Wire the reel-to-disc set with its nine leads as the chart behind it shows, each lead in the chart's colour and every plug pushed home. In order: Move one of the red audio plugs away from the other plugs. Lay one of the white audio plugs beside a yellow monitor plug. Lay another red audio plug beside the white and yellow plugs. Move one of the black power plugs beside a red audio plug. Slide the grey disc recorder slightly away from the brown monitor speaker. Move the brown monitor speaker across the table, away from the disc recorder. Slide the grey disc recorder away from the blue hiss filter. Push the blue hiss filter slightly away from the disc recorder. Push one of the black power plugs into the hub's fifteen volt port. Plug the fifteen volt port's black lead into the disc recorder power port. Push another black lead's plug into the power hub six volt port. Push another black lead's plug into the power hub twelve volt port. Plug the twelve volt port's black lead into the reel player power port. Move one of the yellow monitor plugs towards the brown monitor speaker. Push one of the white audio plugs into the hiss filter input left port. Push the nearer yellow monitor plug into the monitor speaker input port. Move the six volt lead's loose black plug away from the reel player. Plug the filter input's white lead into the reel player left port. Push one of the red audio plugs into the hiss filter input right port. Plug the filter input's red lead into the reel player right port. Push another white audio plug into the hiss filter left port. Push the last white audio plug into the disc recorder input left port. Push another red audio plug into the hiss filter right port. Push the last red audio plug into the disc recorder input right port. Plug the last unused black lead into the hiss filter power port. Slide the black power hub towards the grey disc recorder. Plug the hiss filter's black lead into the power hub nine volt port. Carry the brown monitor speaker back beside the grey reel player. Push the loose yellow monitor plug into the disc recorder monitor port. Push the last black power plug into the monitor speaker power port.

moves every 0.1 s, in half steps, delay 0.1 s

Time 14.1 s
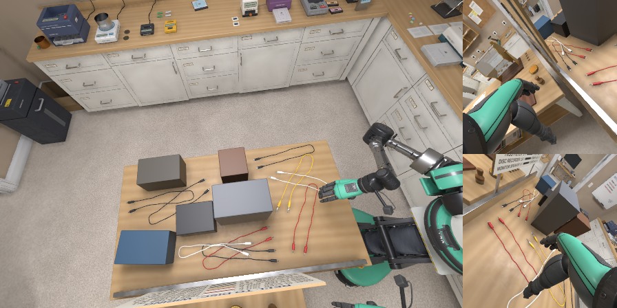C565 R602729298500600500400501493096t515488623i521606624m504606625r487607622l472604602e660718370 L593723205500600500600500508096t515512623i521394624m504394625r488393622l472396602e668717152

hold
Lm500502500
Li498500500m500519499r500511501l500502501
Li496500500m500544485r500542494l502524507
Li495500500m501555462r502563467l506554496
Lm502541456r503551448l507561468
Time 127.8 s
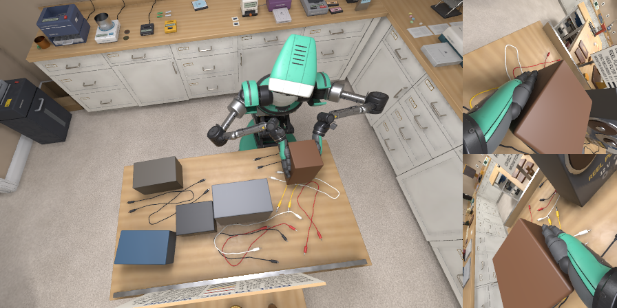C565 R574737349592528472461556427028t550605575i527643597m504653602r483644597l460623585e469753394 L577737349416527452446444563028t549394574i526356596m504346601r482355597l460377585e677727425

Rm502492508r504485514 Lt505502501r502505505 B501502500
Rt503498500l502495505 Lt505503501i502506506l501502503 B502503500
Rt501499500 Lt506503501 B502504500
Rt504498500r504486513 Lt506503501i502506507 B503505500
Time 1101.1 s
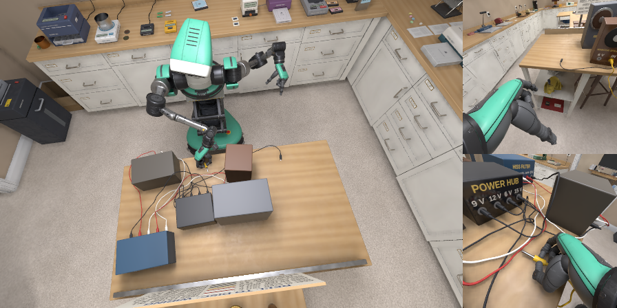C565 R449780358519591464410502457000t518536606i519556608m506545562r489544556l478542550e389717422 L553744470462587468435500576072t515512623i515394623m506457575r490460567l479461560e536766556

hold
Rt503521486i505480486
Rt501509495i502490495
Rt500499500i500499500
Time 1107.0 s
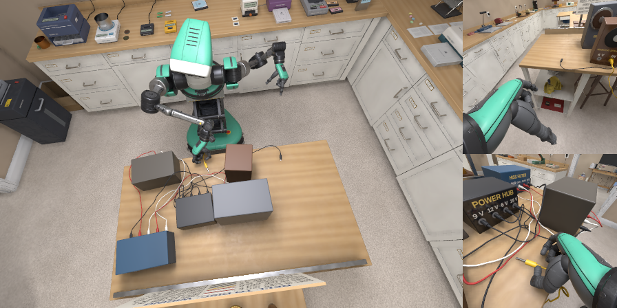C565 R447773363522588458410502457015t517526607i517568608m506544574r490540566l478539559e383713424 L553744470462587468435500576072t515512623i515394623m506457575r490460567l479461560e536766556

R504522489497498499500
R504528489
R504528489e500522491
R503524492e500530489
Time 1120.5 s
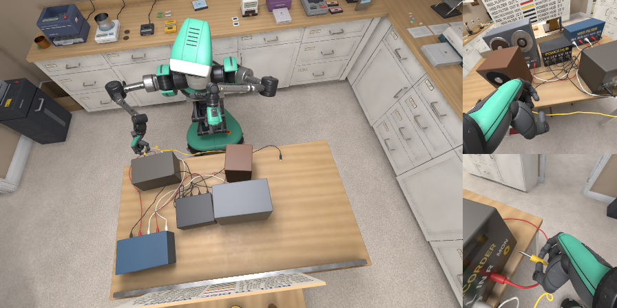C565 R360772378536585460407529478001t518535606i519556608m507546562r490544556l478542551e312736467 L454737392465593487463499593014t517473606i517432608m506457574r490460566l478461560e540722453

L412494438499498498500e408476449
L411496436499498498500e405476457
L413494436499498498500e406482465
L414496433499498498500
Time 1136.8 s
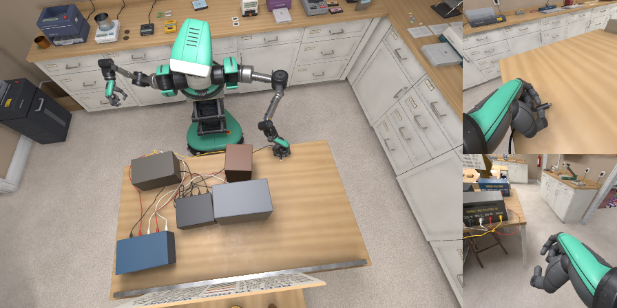C565 R327741446543588477452501412015t517526606i517568608m506543574r490540566l479539560e322770524 L559776371498587450400498502001t518466606i519443608m506456575r490460566l479461559e560737477

L455468522501502506500t500497500i501504500
L439472531501500508500t500497500i501504500
L428478536500500509500t499497500i500504500e500486504
L424482536500502511500t500497500
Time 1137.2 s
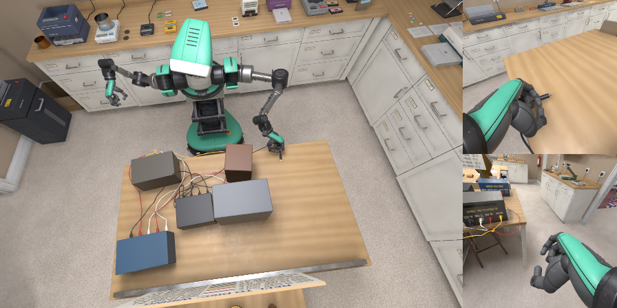C565 R327741446543588477452501412015t517526606i517568608m506543574r490540566l479539560e322770524 L549771376494586450400494502000t518463607i520447608m506456575r490460566l479461559e560736478

L421488535500502511500t500496500
L418496532503502512500t500495500
L416500528503502512500t501496497i501505497m500500499
L415502524503502512500t501498498i501503498m500500497r500500497l501500497
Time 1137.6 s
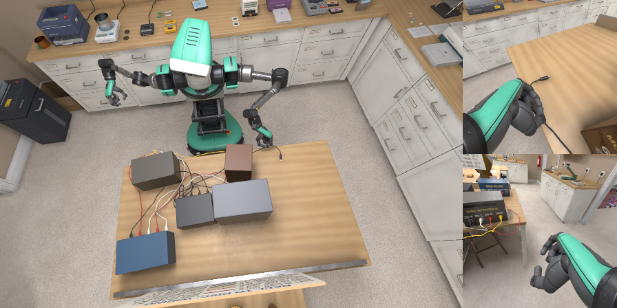C565 R327741446543588477452501412015t517526606i517568608m506543574r490540566l479539560e322770524 L532768382486586450401486504000t517460607i519448608m507456574r490460566l479461559e560734478

L414506518502502514500e489490474
L415508511500502515500t500498499m500500497r500500497e485486470
L427508497502502514500m500500497r500500498l500499498
L443510484502502514500m500500497r500499498
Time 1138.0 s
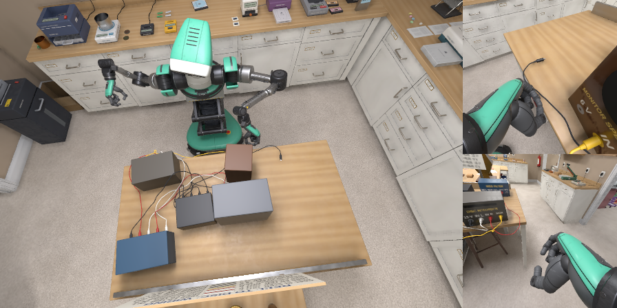C565 R327741446543588477452501412015t517526606i517568608m506543574r490540566l479539560e322770524 L514770385478584451403477505000t518460606i520449608m507456571r490460563l479461556e557732473

L466508478t500498499
L486504482500502504500
L496500491i500502499
hold
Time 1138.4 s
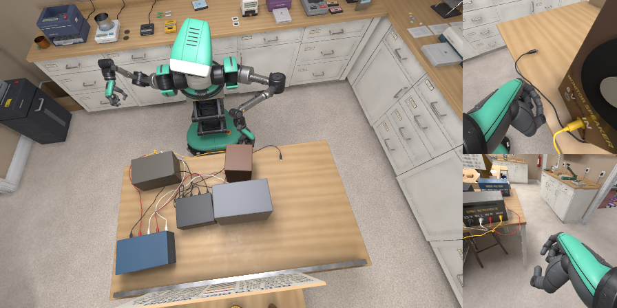C565 R327741446543588477452501412015t517526606i517568608m506543574r490540566l479539560e322770524 L507771381472583451404471506000t517460606i520449608m507456569r491459561l479460555e554732467

L500500500t500499499
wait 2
L514496503501500497500t500500499i500500499
L531494506499498494500t500506501i499493500m500500502r499500502l500500502
L554490509498498490500t500511501i498485501r500502503l500501503
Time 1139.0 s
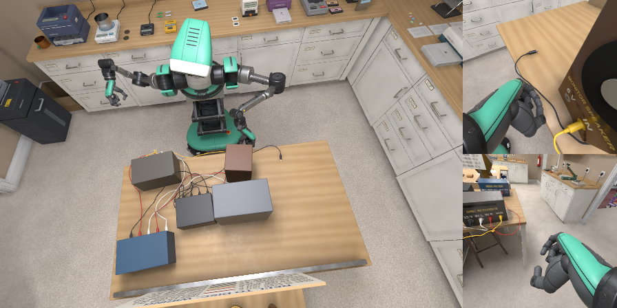C565 R327741446543588477452501412015t517526606i517568608m506543574r490540566l479539560e322770524 L509771381473583452404473506000t517461606i519448607m507456569r491459561l479460555e554732467

L573490507498498486500t500512501i498484501m500500502r500502503l500502503
L588490501500498485500m500500502r500501503l500501502
L595492493500498485500t500504499m500500504l500500502e515504535
L598494490500498485500e512502532
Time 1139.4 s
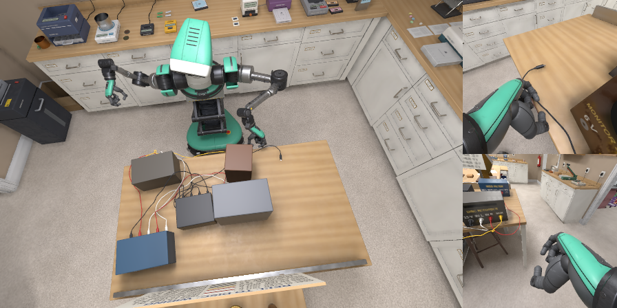C565 R327741446543588477452501412015t517526606i517568608m506543574r490540566l479539560e322770524 L525769382482585451402482504014t517473607i517432608m507456571r490461565l479462559e558733474

Re499502498 L597494486497498484500r500499501
L598498483498498486500i500501499
L596504480499498487500
L586504477499498487500i500501500e505500511
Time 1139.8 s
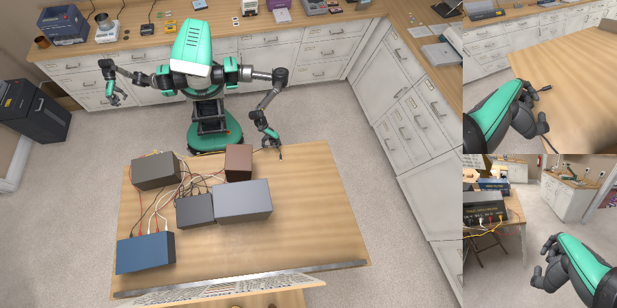C565 R327741447543588477452501412015t517526606i517568608m506543574r490540566l479539560e322770524 L546768379492587451400492503015t517474606i517432608m507456574r490460566l478461560e561735480

L570508480498498490500
L545510483
L522512486498500496500
hold
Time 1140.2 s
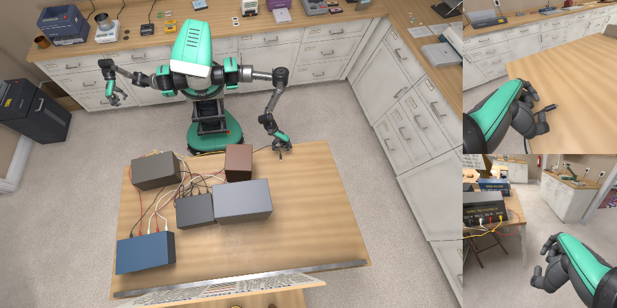C565 R327740446543588477452501412015t517526606i517568608m506543574r490540566l479539560e322770523 L559770375497587450400498503015t517474606i517432608m507456574r490460566l478461560e561736482

L499502498
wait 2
L500500500
hold
L500506496
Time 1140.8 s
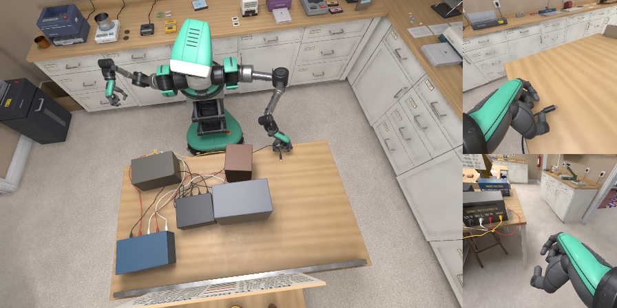C565 R327741446543588477452501412015t517526606i517568608m506543574r490540566l479539560e322770523 L560771375498586450400499503015t517474606i517433608m507456574r490460566l478461560e561736481

L499512492500498500500
L499522487
L500528485500498500500
L500528485
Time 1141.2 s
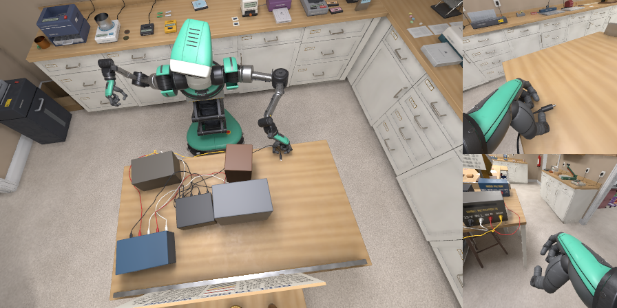C565 R327741446543588477452501412015t517526606i517568608m506543574r490540566l479539560e322770523 L560775373498587450400499502015t517474606i517433608m507456574r490460566l478461560e561736480

L500524489500498500500
L500518496
L499510498
L500504500
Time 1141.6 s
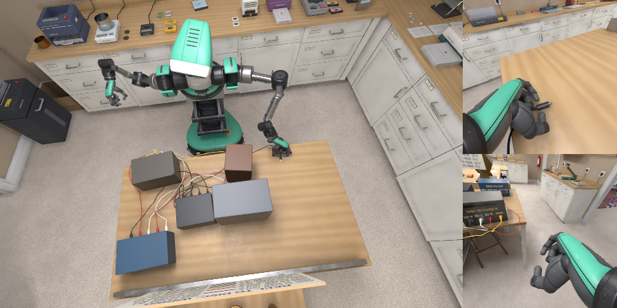C565 R327741446543588477452501412015t517526606i517568608m506543574r490540566l479539560e322770523 L560779371499587450400499501015t517474606i517433608m507456574r490460566l478461560e560737477

hold
hold
L499500498t500495500i500505500
L501498497
L499498498
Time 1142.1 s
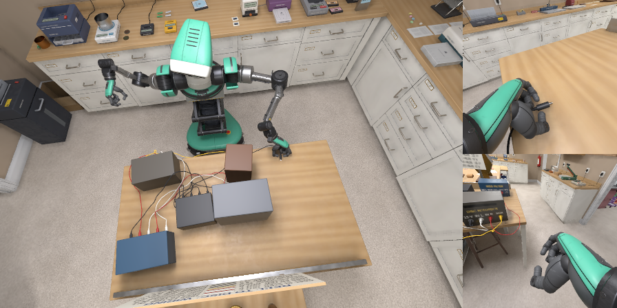C565 R327741446543588477452501412015t517526606i517568608m506543574r490540566l479539560e322770523 L560779371499587450400499501011t517472606i517435608m507456574r490460566l478461560e560737477

L499498498t500498500i500505500
Li500505500
L500498500t500498500i500505500
Lt500497500i500505500
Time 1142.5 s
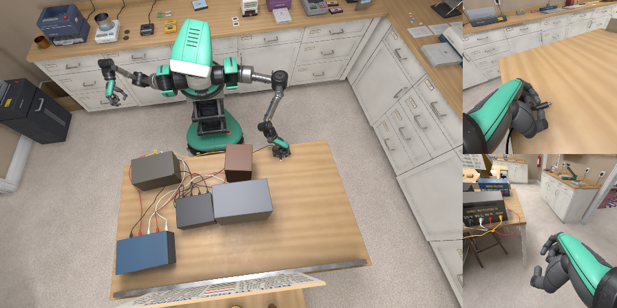C565 R327741446543588477452501412015t517526606i517568608m506543574r490540566l479539560e322770523 L560779370499587450400499501005t517469606i518441608m507456574r490460566l478461560e560737477

Lt500496500i500505500
Lt501497499i501504498
Lt502488493i503512492m500500497r500500497l501499498
L500498500t503479486i505519484
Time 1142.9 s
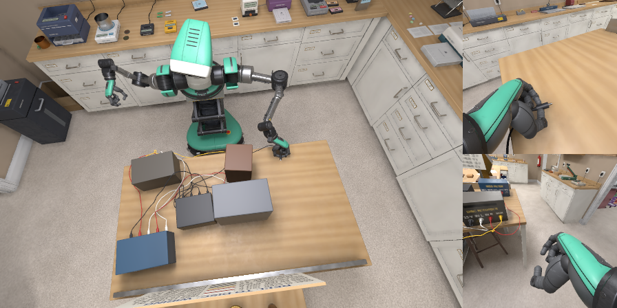C565 R327741446543588477452501412015t517526606i517568608m506543574r490540566l479539560e322770523 L560779370499587450400499501002t517467607i518444608m507456574r490460566l478461560e560737477

L500492500t503477484i505521483m500500497r500500497l501500497
L498482501t503476484i506523482m500500497r500500497l500500497
L490474507501500502500t502479488i505520486m500500497r500500497
L477468512502502504500t502484491i504517489m500500497r500500497l500500498
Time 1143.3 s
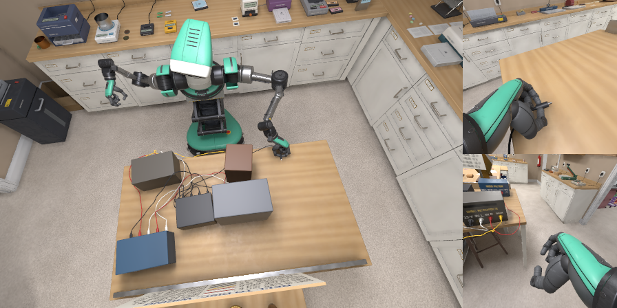C565 R327741446543588477452501412015t517526606i517568608m506543574r490540566l479539560e322770523 L559777371498586450400499501000t518465606i518443608m507456570r490460562l479460556e560737477

L458468523501502506500t501488494i503513492m500500497r500500497l501499498
L439472531500502509500t501489494m500500497l501499498
L427478537500502509500t501488493i503514491m500500497r500499497l500499498e501488508
L422482536501502508500t502485491i504516489m500500497l500500498
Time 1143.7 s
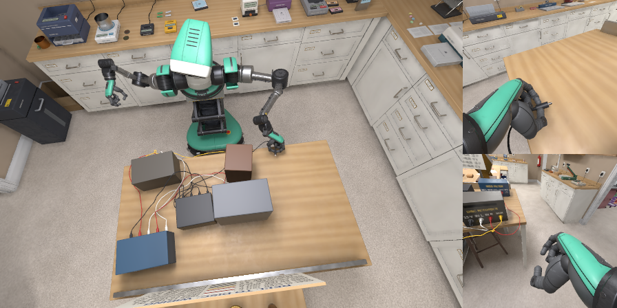C565 R327741446543588477452501412015t517526606i517568608m506543574r490540566l479539560e322770523 L549771375493586450400494502000t518465606i518444608m507456566r490460559l479459553e560736478

L419486535502502510500t502483490i504518488l500500498
L418494532503504512500t503480488i505520486m500499498r499499499l500499498
L416500528501504513500t503478486i505522484
L415504524501502513500t503476484i506523481r499499499
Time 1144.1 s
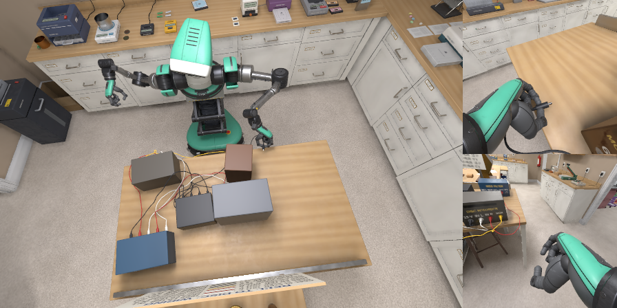C565 R327741446543588477452501412015t517526606i517568608m506543574r490540566l479539560e322770524 L532768382486586450401487504000t518465606i518444608m507456563r490459557l478459551e560734478

L415506520502502514500r500499499e490490476
L417506510503502516500e485486470
L427508497502502514500e483488466
L443510484502502514500t503478485i505522482r500499500
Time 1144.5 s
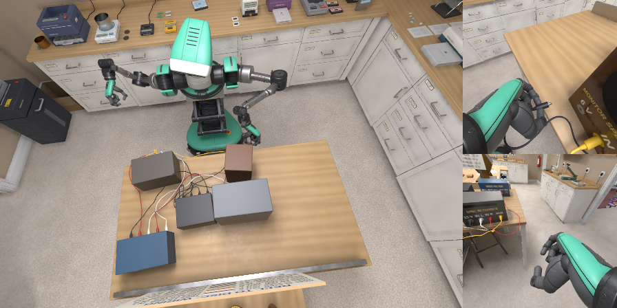C565 R327740446543588477452501412015t517526606i517568608m506543574r490540566l479539560e322770524 L514769385477584451403476505001t518465606i518444609m507455563r490458556l478458551e557732473

L464508478t502482488i504519486m500499499r500499499
L485504480500500504500t501486492i503515490m500499498r500499498l500499499
Lt501489494i502512492
L501500497m499500500r499500500
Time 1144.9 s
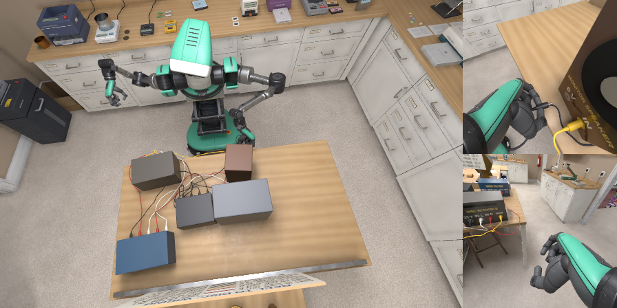C565 R327741446543588477452501412015t517526606i517568608m506543574r490540566l479539560e322770524 L507771381473583451404471505001t517465606i519444609m507454561r490457555l478458550e554732467

Lm500500501l500500501
L500500500
hold
hold
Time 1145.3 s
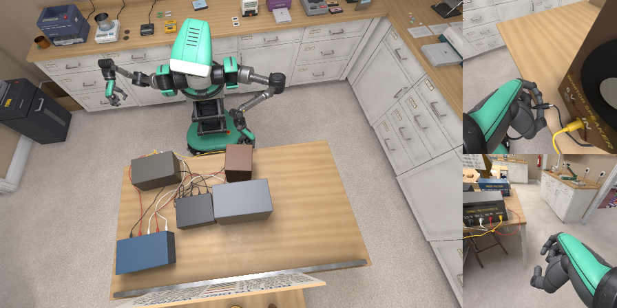C565 R327741446543588477452501412015t517526606i517568608m506543574r490540566l479539560e322770524 L507771381472583451404471505002t516466607i523444608m507454562r489457555l478457550e554732467

hold
Lt503488493l501501500
L500498500
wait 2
L501498502
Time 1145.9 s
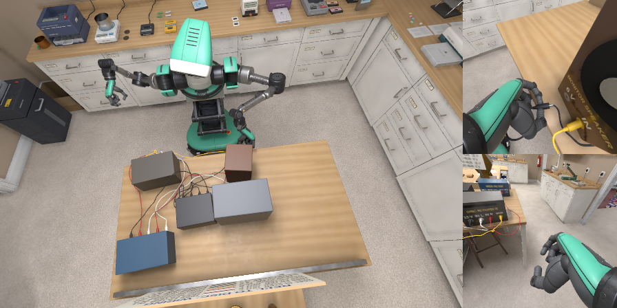C565 R327741446543588477452501412015t517526606i517568608m506543574r490540566l479539560e322770524 L507771381472583451404471505002t517466607i523444608m507454562r489457555l478458550e554732467

Lt504487493i498512492m500501501
R502498499
R514492492498496501500
R531484480496492502500e491480500
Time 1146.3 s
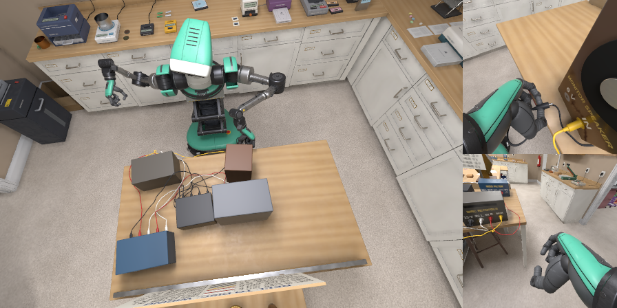C565 R327740446543587477452501412015t517526606i517568608m506543574r490540566l479539560e322770524 L507771381472583451404471505001t517466607i521444608m507455563r489457555l478458550e554732467

R554474463494486501500e483468490
R572466449491480500500e474462474 L500500500
R582460442491476500500e465462454
R587460440491476500500e463462440
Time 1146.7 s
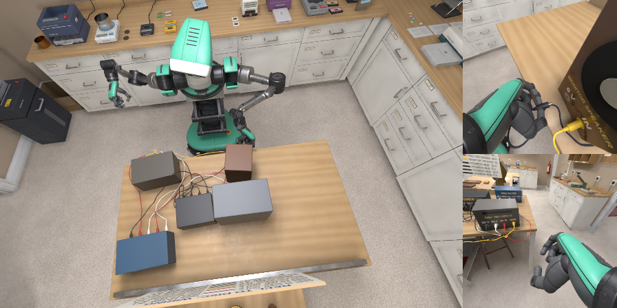C565 R341734437545587479464495407015t517526606i517568608m506543574r490540566l479539560e316762518 L507771381472583451404471505001t517466607i521444608m507455563r489457555l478458550e554732467

R589462439488480499500
R590468441488484499500 L500498500501500502500
R591476445488488499500 L501500502501500506500
R595482443489492500500 L501500502500500511500
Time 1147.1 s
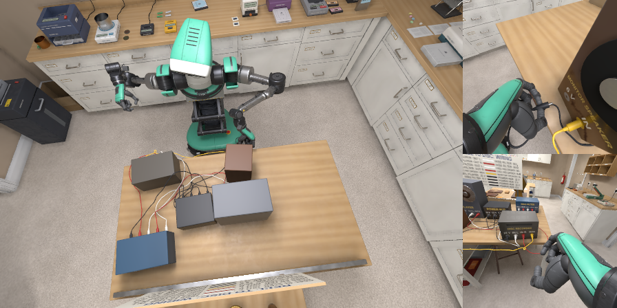C565 R360727424548585479476489403015t517526606i517568608m506543574r490540566l479539560e310753505 L507771381471582451405470505001t518466607i521444608m507455563r489457555l478458550e554732467

R598486444489494500500 L500500500502500519500
R598488444487494501500 L500498500503500527500
R596488445487496501500 L500498500503500531500t504487493i500512493
R598488444489496500500 L501500502501500532500
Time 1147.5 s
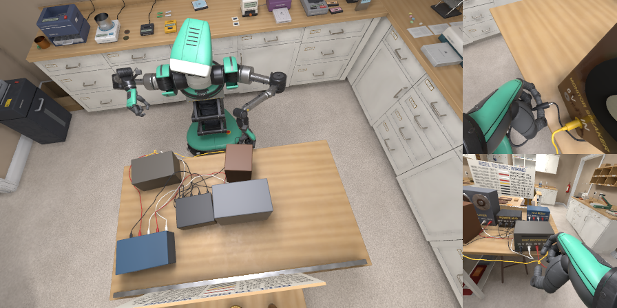C565 R378725414548584475481482403015t517526606i517568608m506543574r490540566l479539560e308745493 L507771381459578452410456505001t518466607i521444608m507455563r489457555l478458550e556733470

R598488444489496500500 L503500501502500534500
R598488444487496501500 L502500499502500534500
R598488444487496501500e533456400 L500498500502500534500t503486492i500513491
R596488445489496500500 L501498502502502530500
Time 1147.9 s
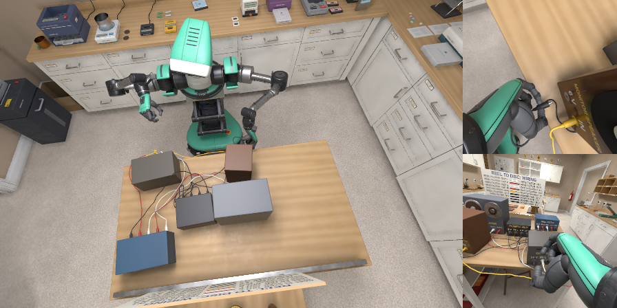C565 R399723402548583471485475404015t517526606i517568608m506543574r490540566l479539560e311735472 L506771381442567453423436504001t519466607i521444609m507455563r489457555l478458550e559736475

R596488445489496500500 L501498502502500523500t503485491i501514490
R595490443489498500500 L500500500500500515500
R595488443487498501500e561468419 L500500500500500509500t503485492
R595488443487496499500e568470426 Lt502486492i503513492
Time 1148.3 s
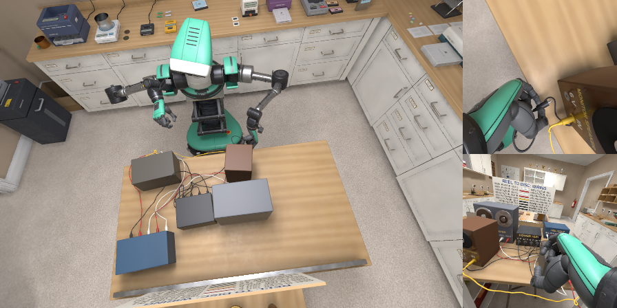C565 R422720389548581466488468406015t517526606i517568608m506543574r490540566l479539560e325725447 L506770381432557453434425504001t520465606i519444608m507455563r489457555l478458550e560738479

R595488443487496499500e571476432
R595486443489496500500e577474438
R595488443489496500500e578480444
R595486443487496499500e579480452
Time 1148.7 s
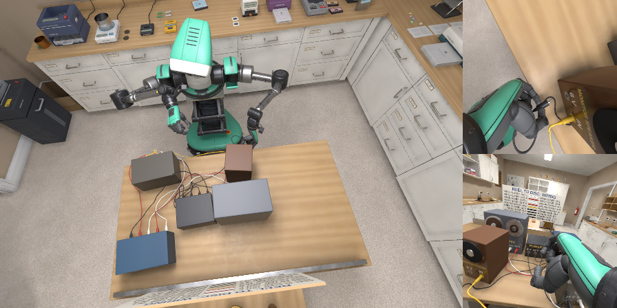C565 R439718379549579463492462408015t517526606i517568608m506543574r490540566l479539560e337721437 L506770381432557453434425504001t520465606i519444608m507455563r489457555l478458550e561738479

R595490443487498499500
R595486443487498499500 L500498500
R595490443488496499500
R592488442488496499500
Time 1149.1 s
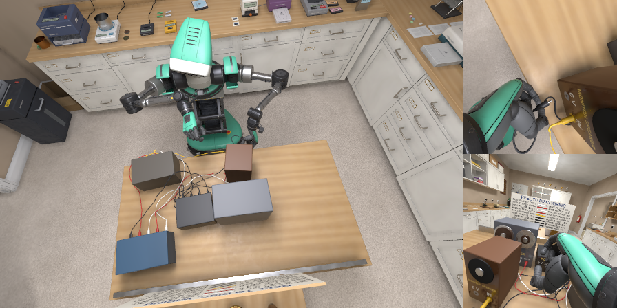C565 R460716368550576458495455411015t517526606i517568608m506543574r490540566l479539560e355717427 L506770381432557453434425504001t520465606i519444608m507455563r489457555l478458550e560738479

R592488442489496500500e592490481
R593488444487496499500
R594488446488494497500
R596494445489492496500
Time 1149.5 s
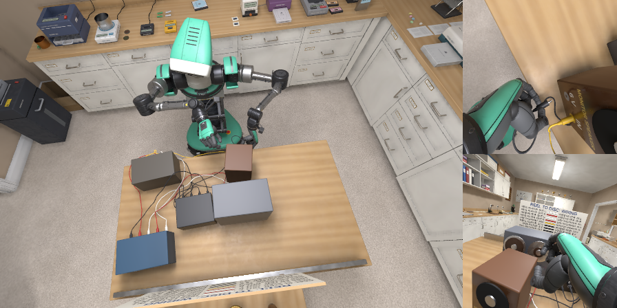C565 R480714356552573455499449414015t517526606i517568608m506543574r490540566l479539560e374716423 L506770381432557453434425504001t520465606i519444608m507455563r489457555l478458550e560738479

R597494447489490494500
R595500452490486491500e595512508
R581510460492488492500e583506516 Lt500486493i503514491
R559518470493490494500
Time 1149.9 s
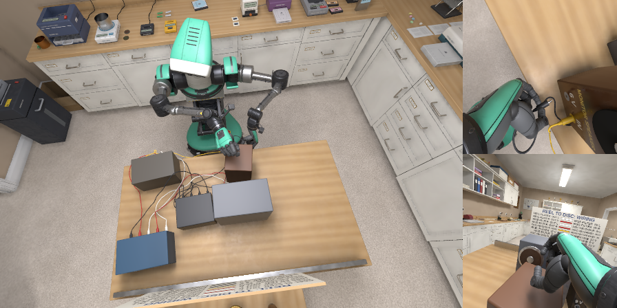C565 R503714346559568457505444418015t517526606i517568608m506543574r490540566l479539560e400719424 L506770381432557454434425504001t520465606i519444608m507455563r489457555l478458550e560738479

R533522481496494495500
R510522489
R498512495
R497504497
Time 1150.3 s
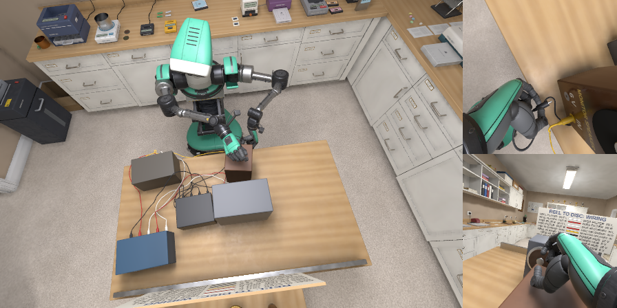C565 R508718343562566458507442419015t517526606i517568608m506543574r490540566l479539560e404722424 L506770381432557453434425504001t519465606i519444608m507455563r489457555l478458550e560738479

hold
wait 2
R498498501
R498502501
R498506501
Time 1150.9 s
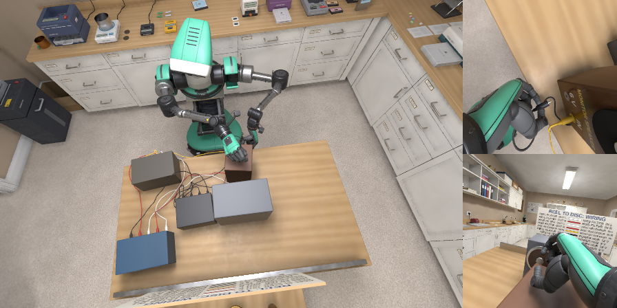C565 R508719343562566458506442419015t517526606i517568608m506543574r490540566l479539560e404722424 L506770381432557453434425504001t519465606i519444608m507455563r489457555l478458550e560738479

R500512500
R500514500
R501514502
R500514500
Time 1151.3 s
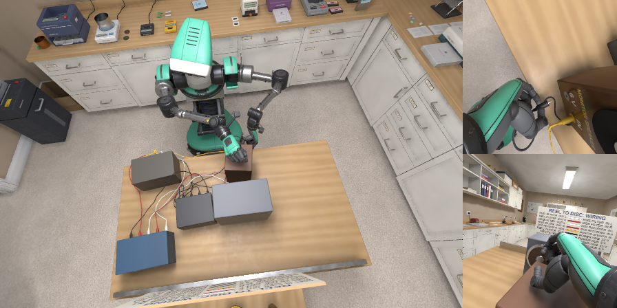C565 R508721343562566458506442419015t517526606i517568608m506543574r490540566l479539560e404723424 L506770381432557453434425504001t519465606i519444608m507455563r489457555l478458550e560738479

R500512500
R500516500
R502516499
R504516498t498497501
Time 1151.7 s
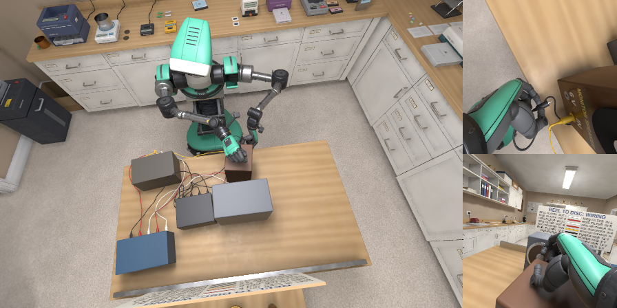C565 R508722344562566458506442419012t519529605i517568608m506543574r490540566l479539560e403724423 L506770381432557453434425504001t519465606i519444608m507455563r489457555l478458550e560738479

R505516496t497495502
Rt496494502
Rt495493502
Rt495492502
